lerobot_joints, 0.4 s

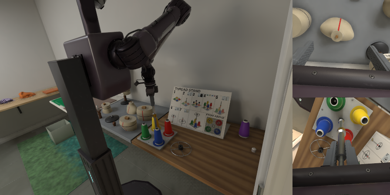R joints 120 12 -132 130 -46 3 -107, 309 -65 263, 0 0 -100, 82 58 0, 15. L joints 118 70 -132 98 -74 7 115, 447 423 292, 0 0 -100, 0 100 0, 110. Torso joints 869. Base. Camera -304 -656 645, 64 67 -37, 68 -72 -14
{"right_j1.pos": 119.8, "right_j2.pos": 11.8, "right_j3.pos": -131.7, "right_j4.pos": 129.9, "right_j5.pos": -45.9, "right_j6.pos": 2.5, "right_j7.pos": -107.2, "right_grip.pos": 14, "left_j1.pos": 118.4, "left_j2.pos": 70.4, "left_j3.pos": -131.7, "left_j4.pos": 98.0, "left_j5.pos": -74.1, "left_j6.pos": 6.9, "left_j7.pos": 115.3, "left_grip.pos": 100, "t1.pos": 868.7, "forward.pos": 0.0, "left.pos": 0.0, "turn_left.pos": 0.0}

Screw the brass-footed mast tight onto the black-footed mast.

{"right_j1.pos": 114.5, "right_j2.pos": 16.0, "right_j3.pos": -127.3, "right_j4.pos": 129.5, "right_j5.pos": -52.4, "right_j6.pos": 0.3, "right_j7.pos": -56.8, "right_grip.pos": 0, "left_j1.pos": 118.3, "left_j2.pos": 70.5, "left_j3.pos": -131.7, "left_j4.pos": 98.1, "left_j5.pos": -74.0, "left_j6.pos": 6.8, "left_j7.pos": 115.3, "left_grip.pos": 100, "t1.pos": 869.4, "forward.pos": 0.1, "left.pos": 0.1, "turn_left.pos": 0.0}
